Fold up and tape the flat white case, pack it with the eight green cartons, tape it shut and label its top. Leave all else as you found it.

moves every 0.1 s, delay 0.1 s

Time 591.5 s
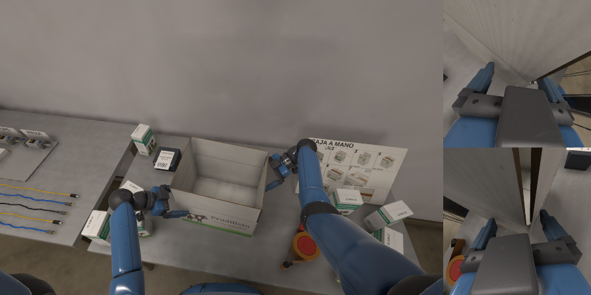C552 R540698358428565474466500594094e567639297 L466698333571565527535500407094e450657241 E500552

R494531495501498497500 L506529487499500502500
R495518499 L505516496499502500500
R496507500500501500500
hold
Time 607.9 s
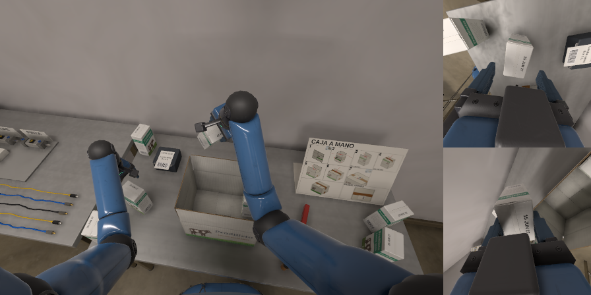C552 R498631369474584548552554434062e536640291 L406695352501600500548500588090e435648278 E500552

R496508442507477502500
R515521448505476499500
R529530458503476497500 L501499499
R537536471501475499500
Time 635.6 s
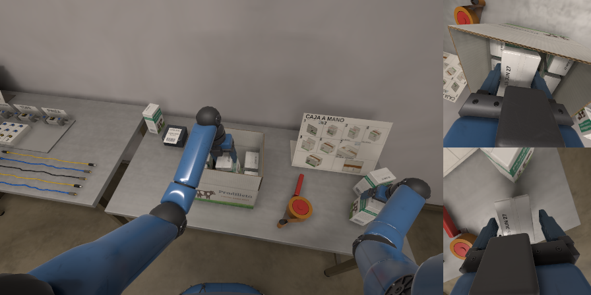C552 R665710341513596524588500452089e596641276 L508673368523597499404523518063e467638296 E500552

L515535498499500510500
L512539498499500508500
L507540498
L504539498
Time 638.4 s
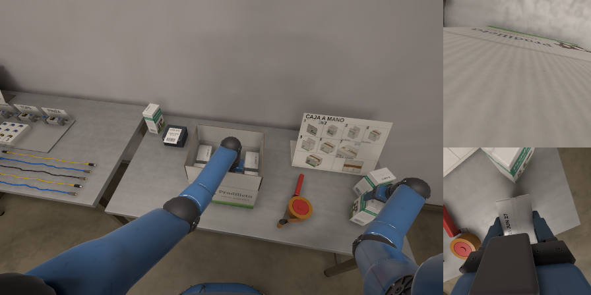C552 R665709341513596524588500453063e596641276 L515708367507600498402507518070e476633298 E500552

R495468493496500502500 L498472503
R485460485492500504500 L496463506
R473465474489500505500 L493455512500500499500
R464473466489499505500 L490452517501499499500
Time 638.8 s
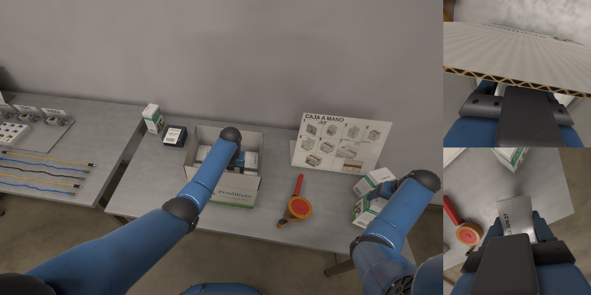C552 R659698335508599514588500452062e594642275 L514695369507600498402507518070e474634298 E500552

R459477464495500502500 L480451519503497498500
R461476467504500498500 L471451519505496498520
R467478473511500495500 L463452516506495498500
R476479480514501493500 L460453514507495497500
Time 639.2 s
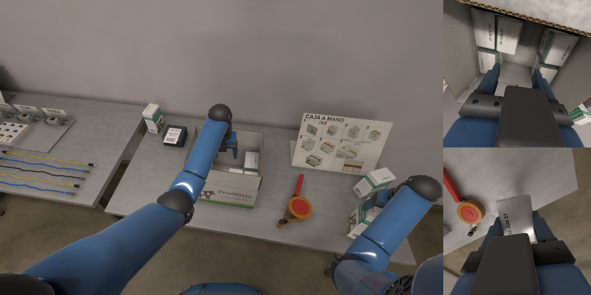C552 R643690321506599512588500453062e582650266 L505673378510599504401509514071e471631302 E500552

R486485489510501494500 L466462511506496498500
R494491496505500497500 L476474508505497499500
L488487505
hold
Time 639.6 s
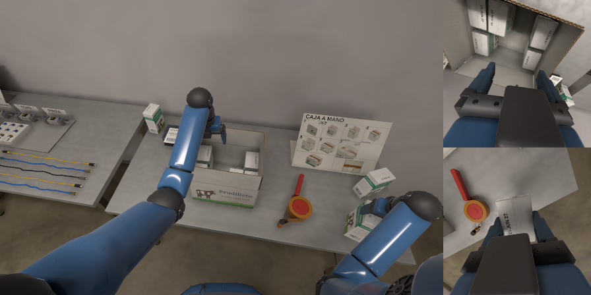C552 R639685318513596524588500452063e572655256 L493659383512598513401511509090e466632304 E500552

L500500500500500500500
hold
hold
R498495498 L498499498
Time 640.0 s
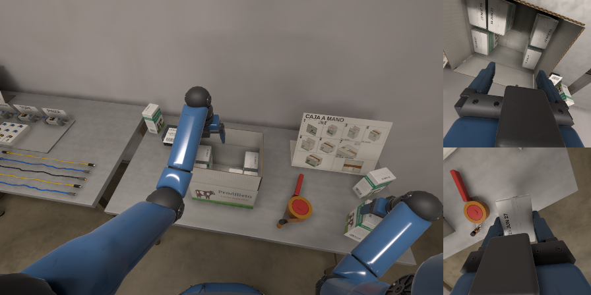C552 R638686317513596524588500452063e571655255 L492659383512598513401511509090e464632304 E500552

R497495498 L498499498
R497495499 L498499498
R498496499 L498500499
hold
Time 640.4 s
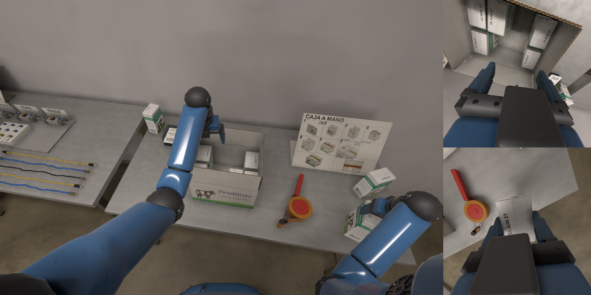C552 R638685317513596524588500452063e571655256 L492659383512598513401511509090e465632304 E500552

hold
hold
B501501499
B504504495
B508510489
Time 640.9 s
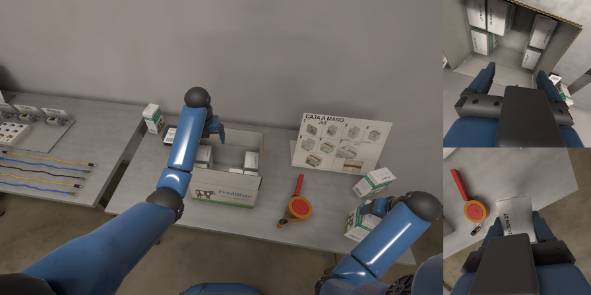C552 R638686317513596524588500452063e571655256 L492659383512598513401511509090e465632304 E500552

B513518481
B518525474
B523531468
B527535462
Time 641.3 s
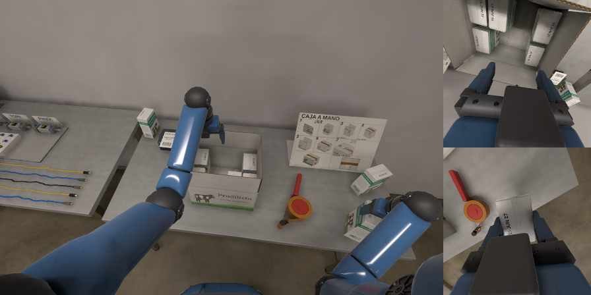C552 R637686317513596524588500452063e570655256 L491658383512598514401511509090e463632304 E500552

B531540457
B534543453
B535545450
B536545449
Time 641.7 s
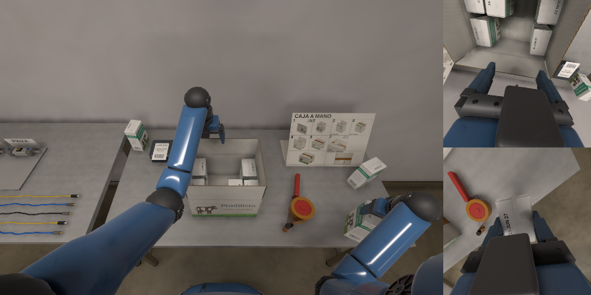C552 R638685317513596524588500452063e571655256 L492659383512598513401511509090e465632304 E500552

B536546449
B536545450
L499499499 B534543453
B531540456
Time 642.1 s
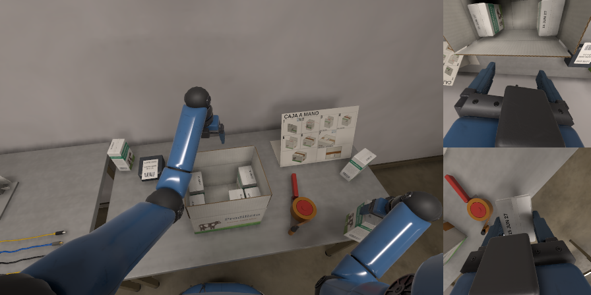C552 R638685317513596524588500452063e571655255 L492659383512598513401511509090e465632304 E500552

B528536460
B524531466
B519526473
B514519479
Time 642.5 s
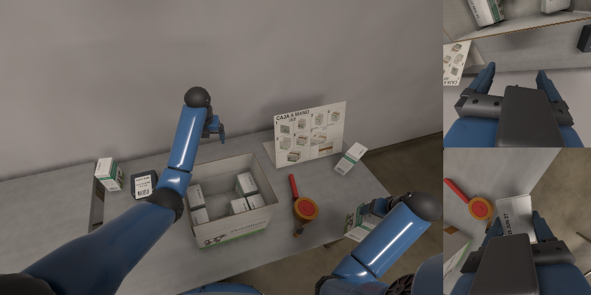C552 R638685317513596524588500452063e572655255 L492659382512598513401511509090e466632303 E500552

B509512486
B504505494
hold
hold
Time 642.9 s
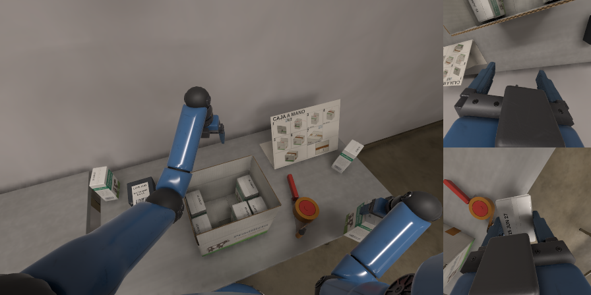C552 R638685317513596524588500452063e572655255 L492659382512598513401511509090e466632303 E500552

hold
hold
hold
R488496508498504504500 L486504500500492498500
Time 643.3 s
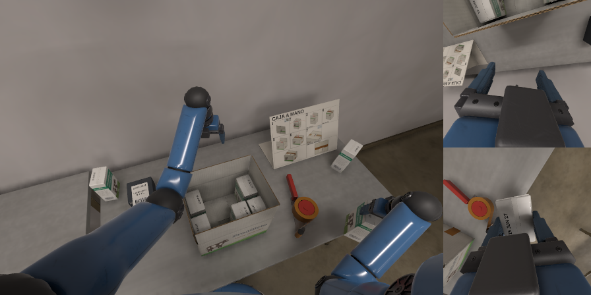C552 R638686317513596524588500452063e570655256 L492658383512598513401511509090e464632304 E500552

R478496517496510510500 L474508500499482497500
R467493530497515514500 L461512500498471495500
R458488539499518515500 L451515500497463494500
R453482544502519514500 L445516500496460494500
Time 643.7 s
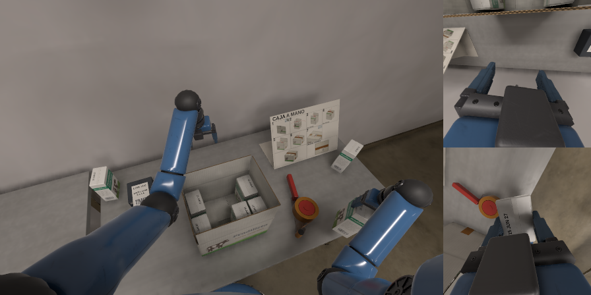C552 R630685325503598518580509440063e573653261 L482662383513598515403515483090e459635302 E500552

R453477545505519511500 L443516499496460494500
R454474546505519507500 L444516497496460494500
R454474545504519505500 L445515496496460494500
R456472544504520504500 L445515495496460494500
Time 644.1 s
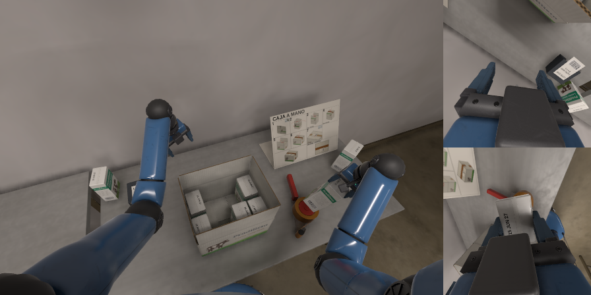C552 R610678345493597524557523421063e573651269 L458669383512598517432520430090e449639297 E500552

R457469541505520502500 L446515496496460494500
R458462536508518502500 L446514495497460494500
R457455529511515503500 L445514494498459494500
R457449517514511504500 L445514493498459494500
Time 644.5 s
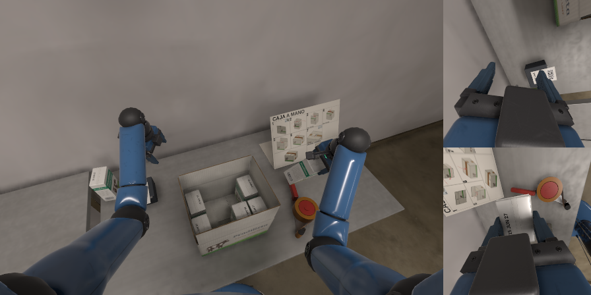C552 R592666363498595532530531410063e568649278 L435676381511598518487519403090e440641294 E500552

R456446506515508505500 L445512492499460494500
R454449495514504506500 L445511491500460494500
R452453486514499506500 L446511491500460494500
R449461477513494506500 L446512491500459494500
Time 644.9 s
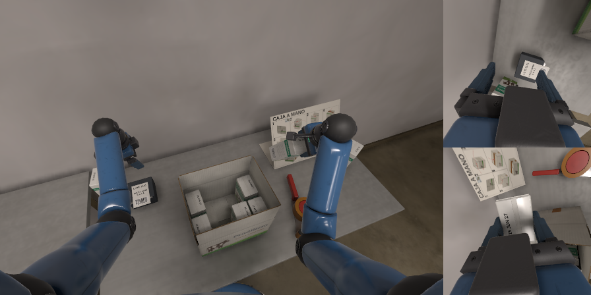C552 R573645367498587549516549414063e563649280 L411682379508597522548515414090e432641291 E500552

R447469470512490505500 L446512490500459494500
R447481465510486503500 L446512489500460494500
R446492460507481502500 L446511489501460495500
R448506457503475503500 L446510488502460495500
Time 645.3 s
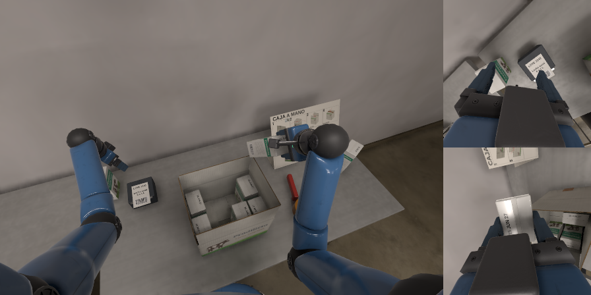C552 R550633356485578561523563426063e557652273 L387688375503597525590508458090e423640290 E500552

R450516456500470502500 L449509488502462495500
R454527458498468498500 L462507491501471496500
R457534462498468493500 L478504495501482498500
R461535469500467491500 L490502497501492500500
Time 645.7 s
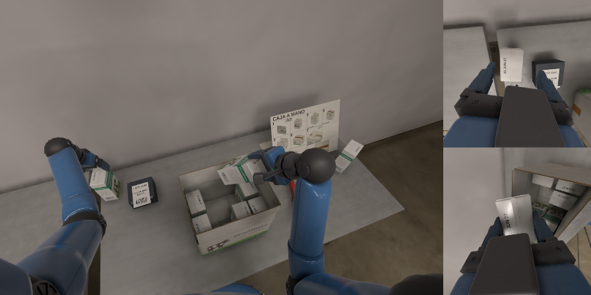C552 R528640338461578548552562441063e555656259 L366693371497596527599500511090e415636290 E500552

R466530478503465490500
R474517489509466489500 L500499500500500500500
R481504499514467487500
R488492505519469485500
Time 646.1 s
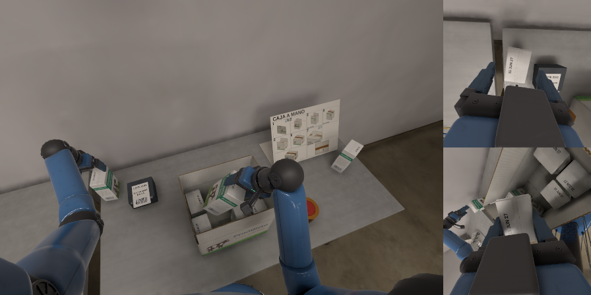C552 R513654329457585530584550478062e554656253 L363693370495596527598500518090e414636290 E500552

R493485507521472484500 L501499499
R497484505519478487500
R498487502513484491500
R500492500507492496500
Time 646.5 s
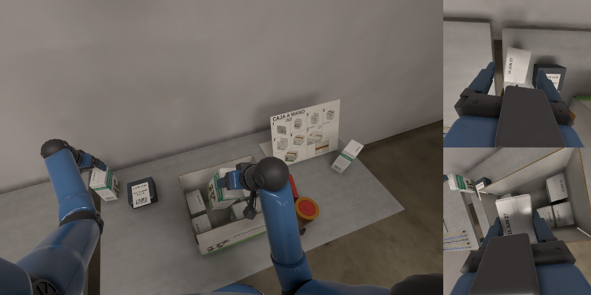C552 R509650331465586538593526527062e551656256 L364693370495596527598500518090e414636290 E500552

hold
hold
hold
R500497499501500502500
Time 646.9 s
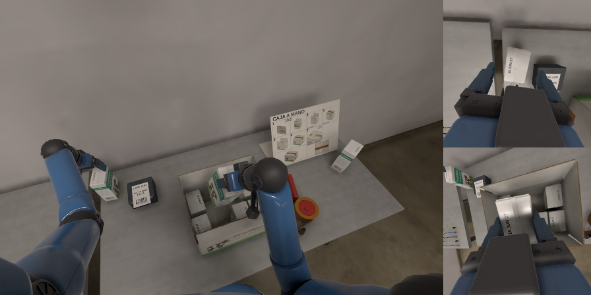C552 R509649332466585540591521535062e551656256 L364693370495596527598500518090e414636290 E500552

hold
R500496498 L501499499
L502499499
hold
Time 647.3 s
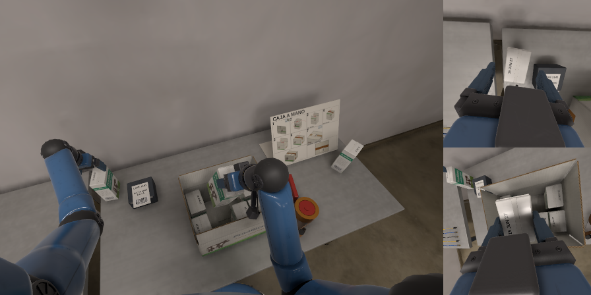C552 R509649332465585540591521535062e551656256 L364693370495596527598500518090e414636290 E500552

L501499500
hold
hold
R496503503500500499500 L500506499
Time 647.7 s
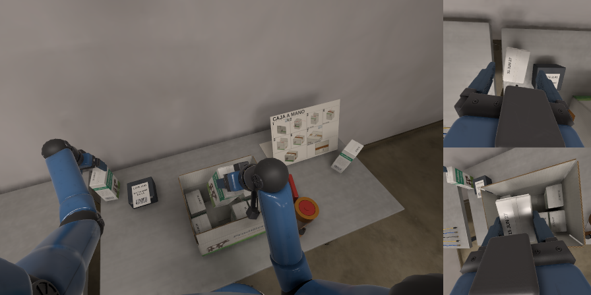C552 R509649332465585540591521535062e551656256 L364693371495596527598500518090e414636290 E500552

R491509508498501497500 L500513498
R486516513495501495500 L499522498
R483521517494500494500 L499529499
R482522517494500494500 L499529499
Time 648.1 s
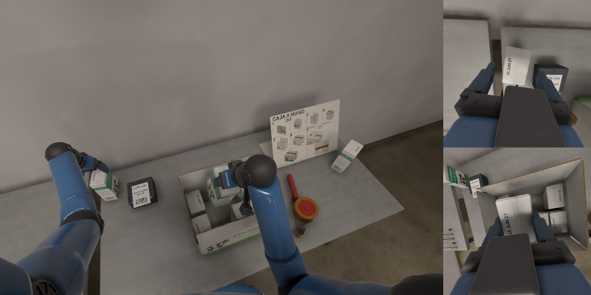C552 R505654336470588537593518533062e548655260 L364699371495596527598500518090e414636290 E500552

R484521515495500494500 L499523499
R488522511495500494500 L500513498
R490525507496500495500 L501504498
R492529504497500497500
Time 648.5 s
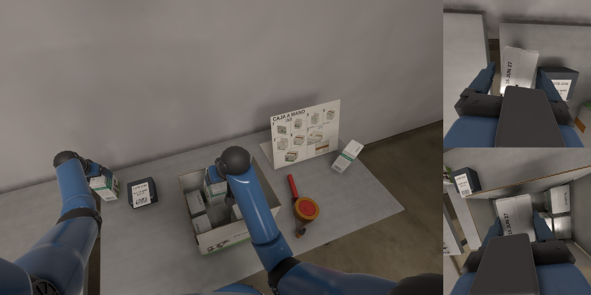C552 R498666343480594528594510532062e544653266 L364709370495596527598500518090e413635291 E500552

R493534502498500498500
R495540500
R497543499 L500499500
R498542497
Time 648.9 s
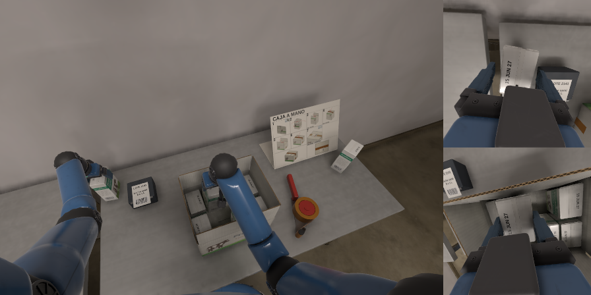C552 R494682345484595526595508531062e543653266 L364709370495596527598500518090e413635291 E500552

R498539497
R499533497
R499526497499500500500
R499516498
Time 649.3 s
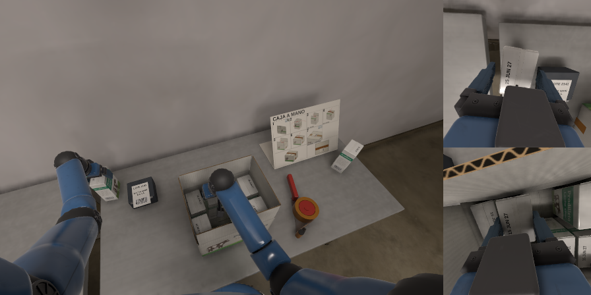C552 R493701345484595525595507531062e545654262 L364709370495596527598500518090e413634291 E500552

R499511499499500500510 L500499499500499500460
R500504499500500500507 L500499499500499500460
L500499499500500500460
L500500499500500500460
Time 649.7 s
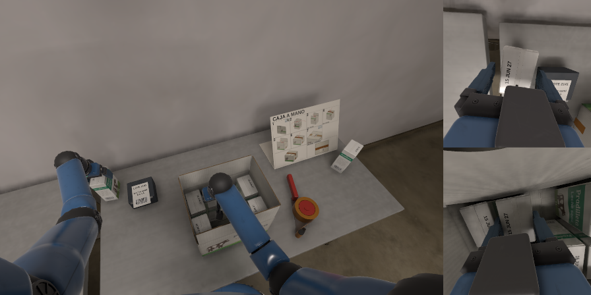C552 R493707345485596525595507531063e544654263 L364709370495596527598500519088e413635292 E500552

L500500500500500500460
R500501499 L499500500500500500460
L499500500500500500490
L499500500500501500490
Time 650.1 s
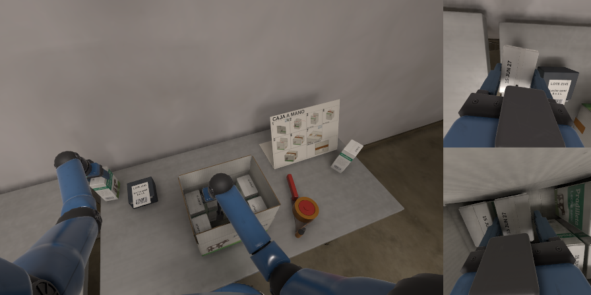C552 R493707345485596525595507531069e544654263 L364709370495596527598500519063e413635292 E500552

L500500500500501500490
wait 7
L500501501
hold
hold
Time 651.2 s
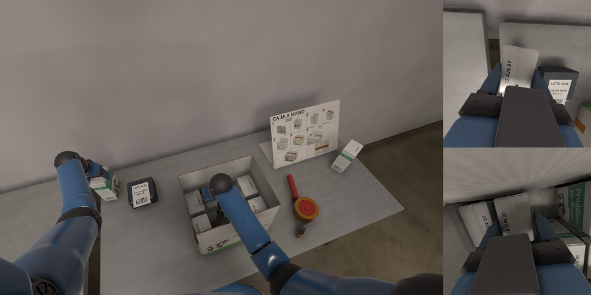C552 R493707345485596525595507531069e544654263 L364709371495596527598500519063e413634292 E500552

hold
R500494499 L500492500
R501487497 L500483499499500500500
R504476493 L502470495496500500500
R507466489 L507462487492500501500
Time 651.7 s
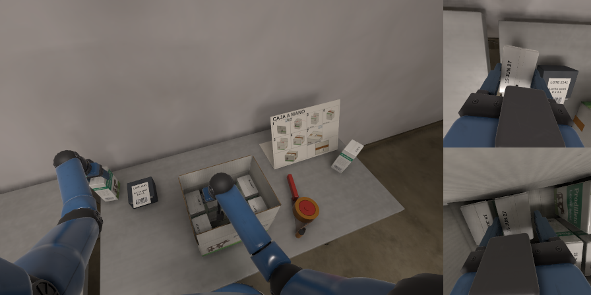C552 R494705344485596524595507531069e545654261 L365707369496597525598500519063e414635291 E500552

R511459485500501501500 L515460474489501500500
R516457484500502501500 L521464466488501500500
R525458488501505501500 L524468462491500500500
R534461492502509502520 L525467462497500501500
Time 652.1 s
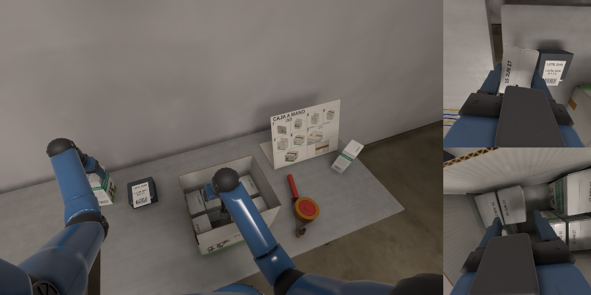C552 R498688339485596525595508530069e547655259 L370693360496599509598503517063e418639289 E500552

R543463496503513503500 L525463465506500502500
R549464499505516503500 L523461469512499501500
R552465499506517503500 L519466476514499500500
R551466498505516503500 L513473484513500500500
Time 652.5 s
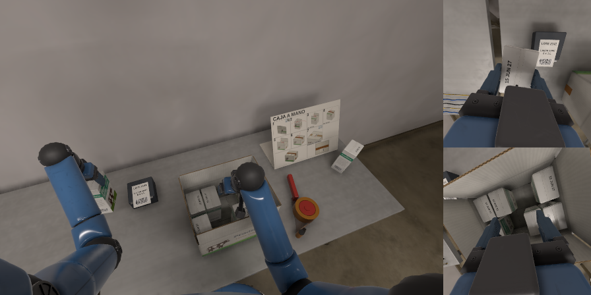C552 R515672337486593533599510513086e552656254 L380680345495599515598503518063e427648274 E500552

R541473498504513502500 L507484492508500500500
R528482499503509501500
R514491501502505500500
L499496501
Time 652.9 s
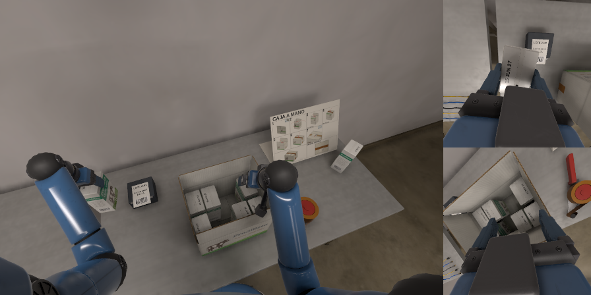C552 R532660337489590541599514496089e554656252 L384673342495596527598500519063e430651269 E500552

R501500500500501500500 L500495500501500501500
hold
hold
B499496502
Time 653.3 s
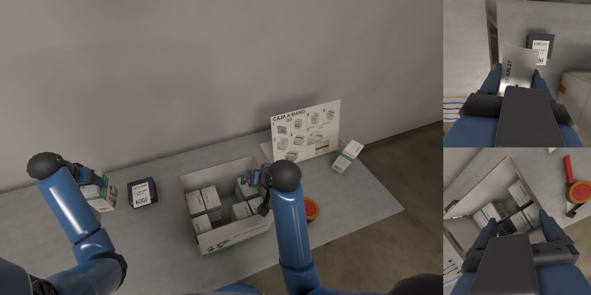C552 R533660337490590542599514494089e555656251 L384674342495596527598500519063e431651268 E500552

B498490507
B497482512
B497476517
B496469522
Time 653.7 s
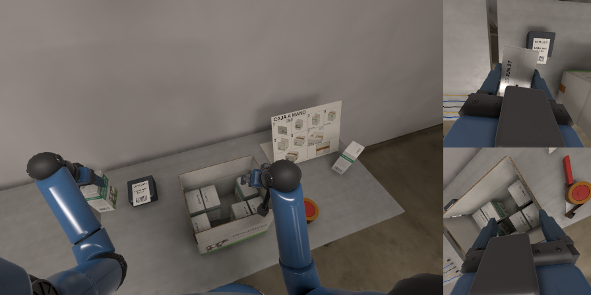C552 R533659337490590542599514494089e556656251 L384674341495596527598500519063e432651268 E500552

B495463526
B494457529
B494453533
B493449536
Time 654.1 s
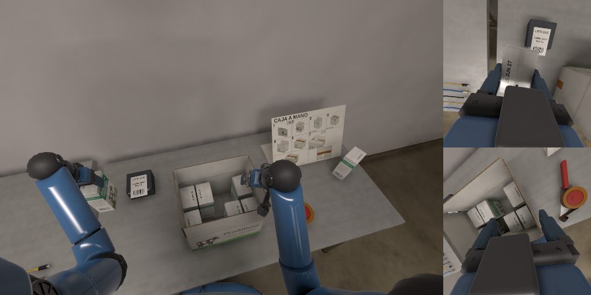C552 R533660337490590542599514494089e555656252 L384673342495596527598500519063e431651268 E500552

B493446538
B493444540
B493443541
B493442541
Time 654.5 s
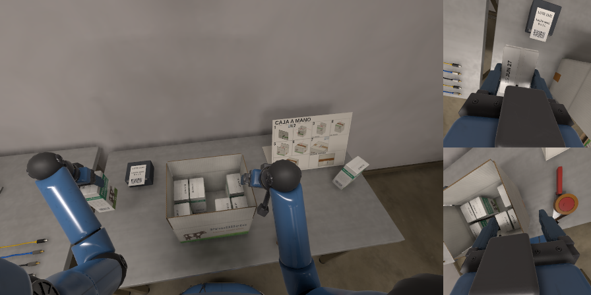C552 R533659337490590542599514494089e555656252 L384673342495596527598500519063e431651268 E500552

L501496499 B493442541
B493444540
B493446538
B493450535
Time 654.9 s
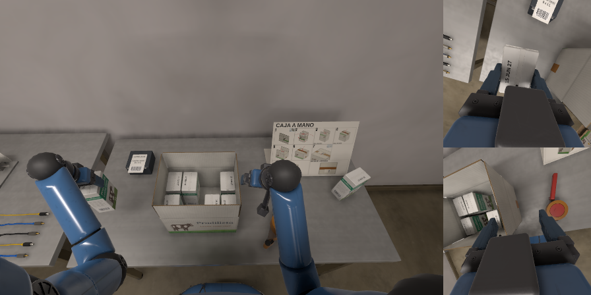C552 R533660337490590542599514494089e554656252 L383673342494596527598500519063e430651268 E500552

B494454533
B495459530
B495463526
B495470521
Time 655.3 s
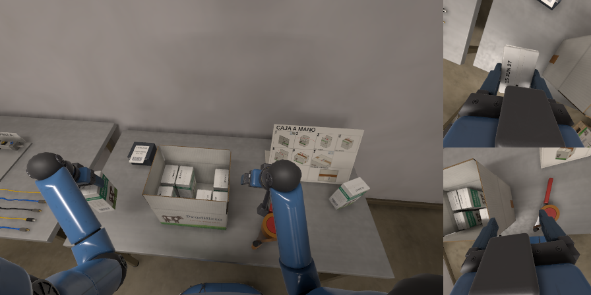C552 R533659337490590542599514494089e554656252 L383673342494596527598500519063e430652268 E500552

B496477516
B498483512
R499499499 B499490507
hold
